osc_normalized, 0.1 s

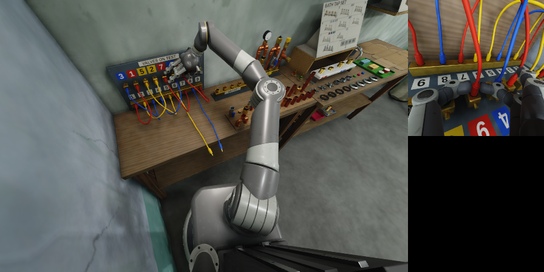R 790 187 173, 15 49 -86, -41 82 40, 13, tips 0 -20 157, 30 96 176, 0 16 159, -30 97 176. Base. Camera 11 148 693, 56 -6 -83, -11 -99 0

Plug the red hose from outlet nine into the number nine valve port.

[0.000, 0.000, 0.000, 0.000, 0.000, 0.000, 0.72, 0.000, -0.010, 0.002, 0.000, 0.053, -0.032, 0.000, 0.010, 0.003, 0.000, 0.051, -0.029, 0.000, 0.000, 0.000]
